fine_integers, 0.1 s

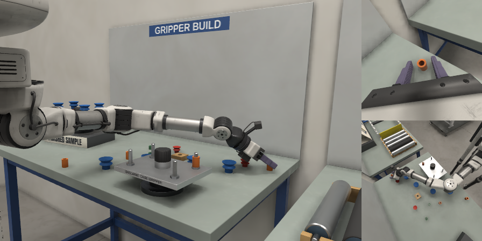R 937 -371 28, 60 -55 -58, -67 -74 0, 48. Base. Camera -42 -733 335, 77 61 -16, 62 -78 2
93746,-37080,2807,23590,-9158,12208,4777,0,0,0

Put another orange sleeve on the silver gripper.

93723,-37086,2836,23591,-9155,12205,1057,-23,-7,-1
